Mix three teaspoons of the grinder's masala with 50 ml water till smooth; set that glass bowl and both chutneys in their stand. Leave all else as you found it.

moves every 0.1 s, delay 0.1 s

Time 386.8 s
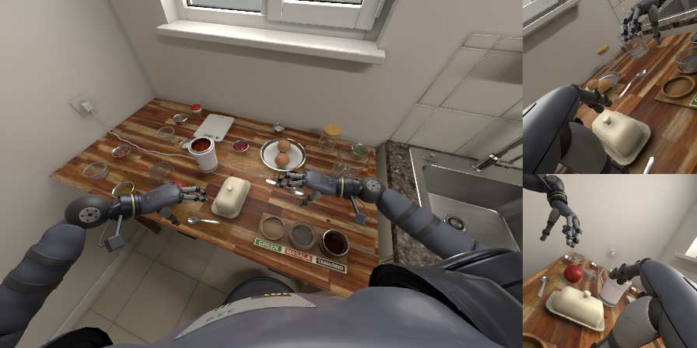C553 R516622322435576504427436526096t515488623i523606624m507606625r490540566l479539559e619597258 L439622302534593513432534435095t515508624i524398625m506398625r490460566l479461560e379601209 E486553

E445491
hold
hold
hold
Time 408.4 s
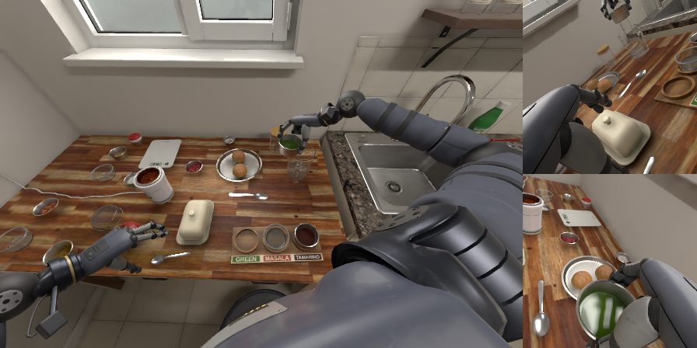C550 R523602368471594482424488564072t515502625i524589625m507589625r490543556l478542551e613562307 L423623285530593521451534420095t515508624i524398625m506398625r490460566l479461560e388602180 E472550

R478495466500481500500
R478496466500481500500
R478496466499481500500
R478495465499481500500
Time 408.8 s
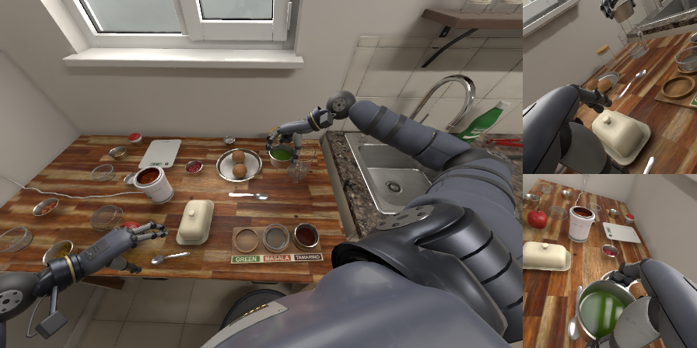C550 R514601353477594475409489540072t515502625i524589625m507589625r490543556l478542551e610568309 L423623285530593521451534420095t515508624i524398625m506398625r490460566l479461560e388602180 E472550

R478495465500481500500
R478495465500481500500
R478495465500481500500
R477496465500481501500
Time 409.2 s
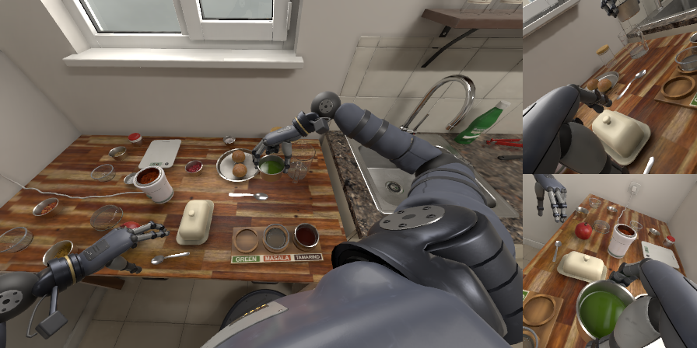C550 R505599338486594469401489513072t515502625i524589625m507589625r490543556l478542551e603576314 L423623285530593521451534420095t515508624i524398625m506398625r490460566l479461560e388602180 E472550

R477500466499481501500
R478504465499481500500
R478511465500481500500
R478519465500481500500
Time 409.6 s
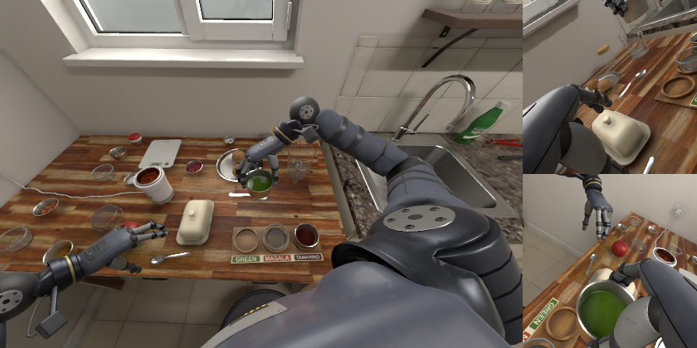C550 R496600322495594466402489484072t515502625i524589625m507589625r490543556l478542551e592585319 L423623285530593521451534420095t515508624i524398625m506398625r490460566l479461560e388602180 E472550

R479526467500482500500
R481532469500484500500
R485538475499487500500
R489543483499491500500
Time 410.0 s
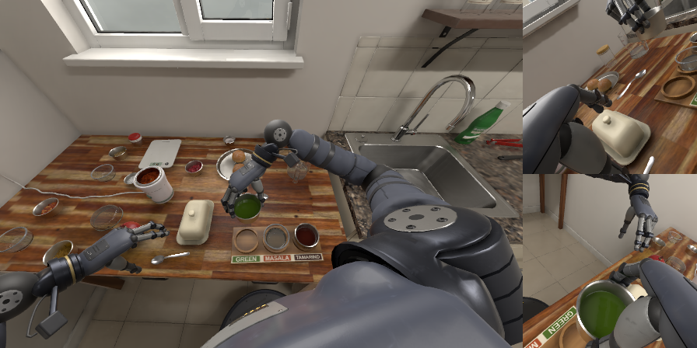C550 R488610310503594466408489461072t515502625i524589625m507589625r490543556l478542551e580594322 L423623285530593521451534420095t515508624i524398625m506398625r490460566l479461560e388602180 E472550

R494548490500495500500
R498551496
R500544499
R500533500
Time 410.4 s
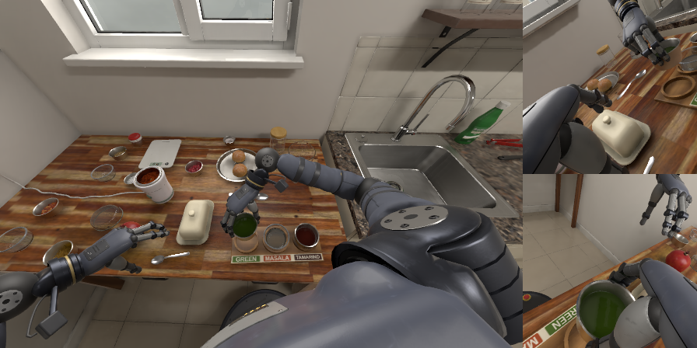C550 R485633305507594465412489453072t515502625i524589625m507589625r490543556l478542551e577602317 L423623285530593521451534420095t515508624i524398625m506398625r490460566l479461560e388602180 E472550

R500518500501500501500
R500506500t502516501i499491501m500493499
hold
hold
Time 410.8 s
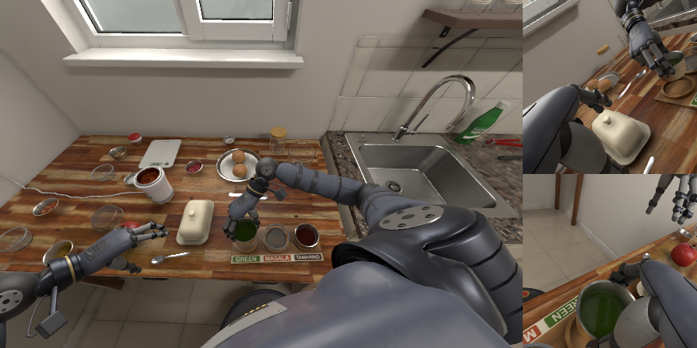C550 R485640305506594466413488453072t515502626i524589625m507589625r490543556l478542551e577605314 L423623285530593521451534420095t515508624i524398625m506398625r490460566l479461560e388602180 E472550

hold
R500506500
R500513499
R500518498
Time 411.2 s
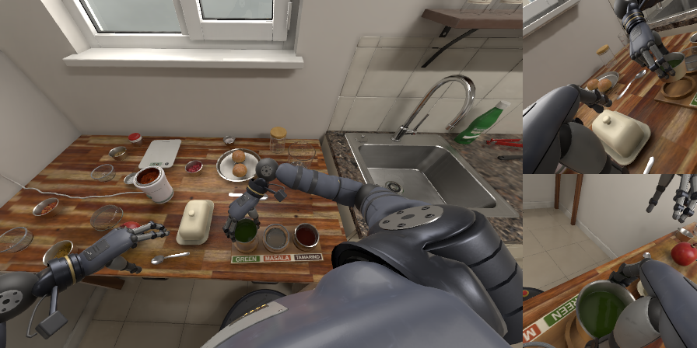C550 R485642305506594466412488453072t516502626i524589626m506589625r490543556l478542551e577605314 L423623285530593521451534420095t515508624i524398625m506398625r490460566l479461560e388602180 E472550

R500519499
R500519500
R500518500
R499514500
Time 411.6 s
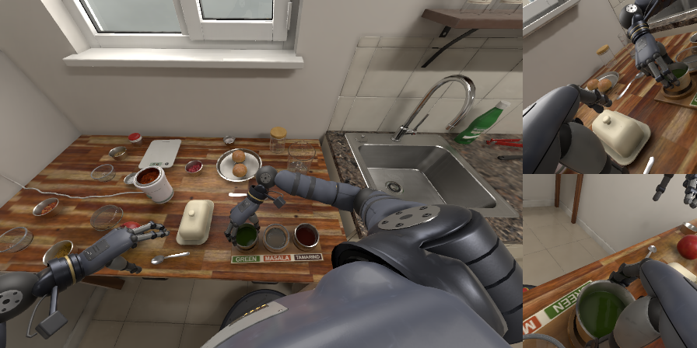C550 R485649305506594466412488453072t516502626i524589626m506589625r490543556l478542551e576608311 L423623285530593521451534420095t515508624i524398625m506398625r490460566l479461560e388602180 E472550

R500510500
hold
hold
R500500500
